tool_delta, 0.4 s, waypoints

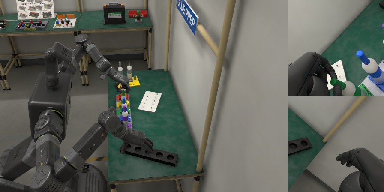R -33 875 787, 0 100 0, 98 0 20, 96, tips 15 -12 123, 21 106 124, 4 106 125, -13 107 122, -28 104 102. L -128 985 1361, 9 100 -1, -99 9 15, 3, tips 18 -33 107, 18 -58 108, 6 -45 63, -10 -43 55, -22 -42 51. Base. Camera 1898, 0 60 80, 100 0 0

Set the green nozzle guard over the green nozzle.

R500500500 L500500501500500500501t500501500m500500500r500500500l500500500 B500500500
